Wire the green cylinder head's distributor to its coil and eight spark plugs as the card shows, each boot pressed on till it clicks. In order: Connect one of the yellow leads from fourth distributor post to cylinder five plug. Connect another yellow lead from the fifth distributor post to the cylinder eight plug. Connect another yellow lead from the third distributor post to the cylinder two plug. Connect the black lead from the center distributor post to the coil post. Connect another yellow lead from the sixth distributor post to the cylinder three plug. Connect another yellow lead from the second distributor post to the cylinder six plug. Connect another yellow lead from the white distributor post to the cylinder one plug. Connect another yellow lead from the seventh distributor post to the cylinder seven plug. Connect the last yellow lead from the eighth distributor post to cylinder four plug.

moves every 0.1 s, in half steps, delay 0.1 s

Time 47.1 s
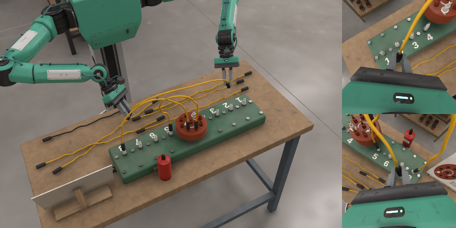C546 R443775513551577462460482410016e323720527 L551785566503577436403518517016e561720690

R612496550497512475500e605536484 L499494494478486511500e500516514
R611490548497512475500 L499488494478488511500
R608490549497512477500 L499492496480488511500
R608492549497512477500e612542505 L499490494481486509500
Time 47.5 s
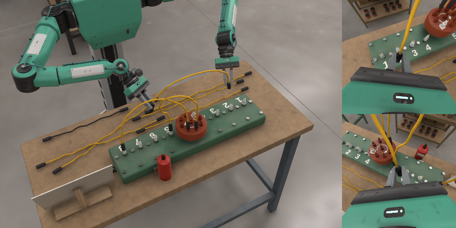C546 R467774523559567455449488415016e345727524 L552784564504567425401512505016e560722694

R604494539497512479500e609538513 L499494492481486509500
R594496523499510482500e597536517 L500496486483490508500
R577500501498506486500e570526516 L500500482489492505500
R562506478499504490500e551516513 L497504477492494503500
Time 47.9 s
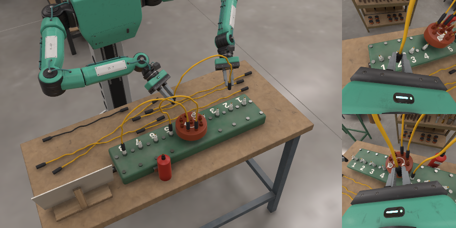C546 R490772531564557449441495420016e367735526 L553783562507556418400505495016e560724696

R552506463499502494500 L498506473
R546508458499502496500 L500508474496498501500
R546508458499502496500 L502506474496498501500
R548508458499502496500e541508514 L500508474496498501500
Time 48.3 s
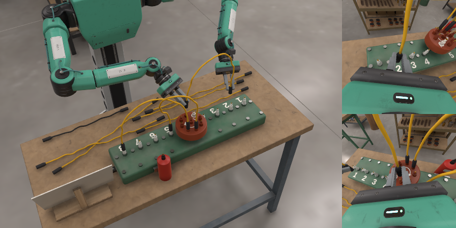C546 R503774524566554447439498421016e376737529 L553785557508553416400502492016e561727691

R548506460499502496500e541502514 L500508474496498501500
R546506462499502496500 L500508474498498502500
R535506468501502496500 L501504480498498502500
R525504477 L498500486498498500500
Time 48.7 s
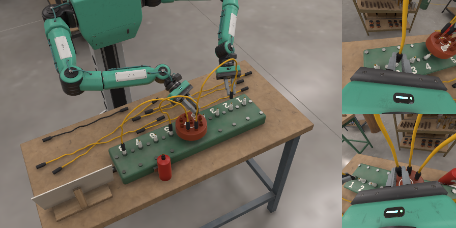C546 R514777516566552446437499422016e385739532 L554787551508551414400500491016e561730686

R512498488 L497500494
R503496496
hold
hold
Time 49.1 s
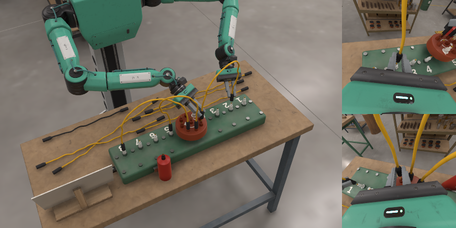C546 R518777512567551446437500422016e388740533 L554788549509550414401500490016e561731684

hold
hold
L496498499
R494498501 L494496499
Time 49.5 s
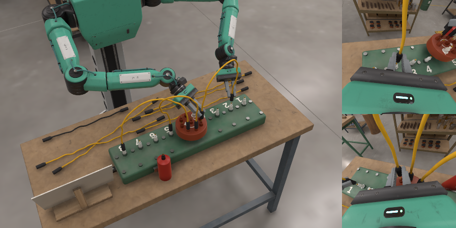C546 R518777512567551446437500422016e388740533 L554788549509550414401500490016e561731684

L494496499
hold
hold
R497504504498500498500 L498504502
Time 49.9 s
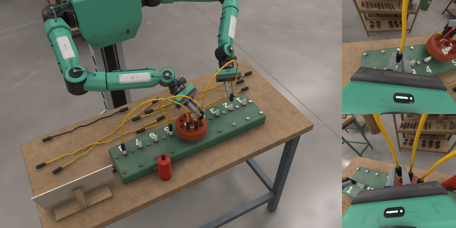C546 R517778512567551446437500422016e387740533 L554787549509550414401500490016e561731684

R497512506 L499512504
R497518508 L499518506498500502500
R497520506500500498500 L499522506
R497522504 L499522504
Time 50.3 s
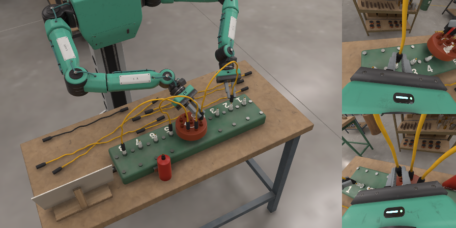C546 R517780513567550445437500422016e387742533 L554790549509550414401500490016e561733684

R496522501e505512505 L498522502
R496524501e505510505 L496522499
R496524501e505510505 L496522501
R498530502 L496530501
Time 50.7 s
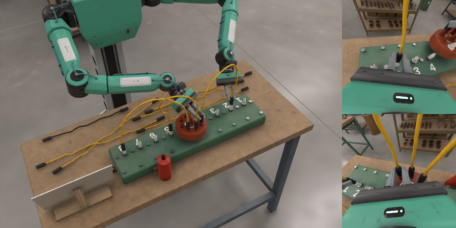C546 R517784513568549445437500422016e387744534 L554794550509549413401500490016e561736684

R498536500 L496534499
R498538500 L496534499
R498538500 L496530499
R500524500 L496524499
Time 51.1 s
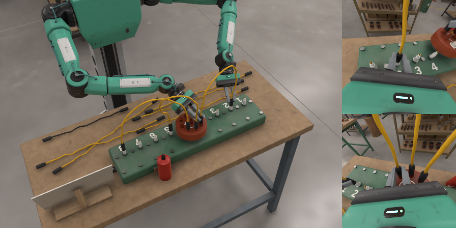C546 R517787513569547444437500422016e388747535 L554797550509548413401500490016e560739684

R500514500 L496514499
R498504500 L496504499
R498498500 L496498499
R498496500 L496496499
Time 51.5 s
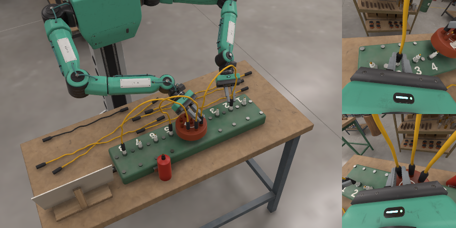C546 R517787513568548445437500422016e388747535 L554797550509549413401500490016e560738684

hold
hold
hold
hold
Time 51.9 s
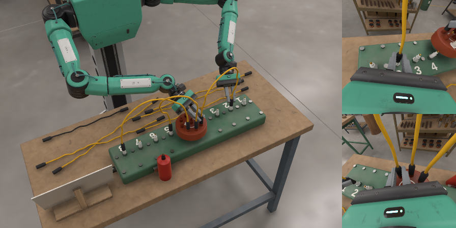C546 R517787513568550445437500422016e387746534 L554797550509550414401499490016e560737684

hold
R498496500500500500510 L496496499500500500510
R498496500500500500509 L496496499500500500509
R498496502
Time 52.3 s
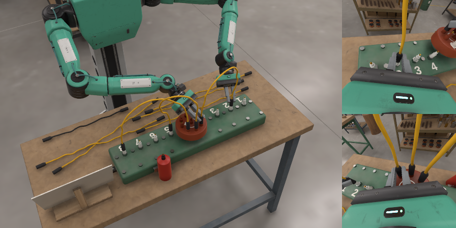C546 R517787513567550445437500422022e387746534 L554797550509550414401499490016e560737684

hold
hold
hold
hold
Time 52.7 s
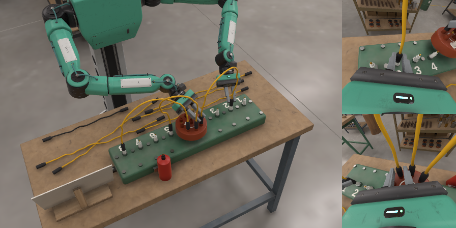C546 R517786513567550445437500422025e388746534 L554796550509550414401499490025e561737684

hold
R494496503 L497498506
R487494508 L496494514
R475488519500500502500 L494488525500500498500
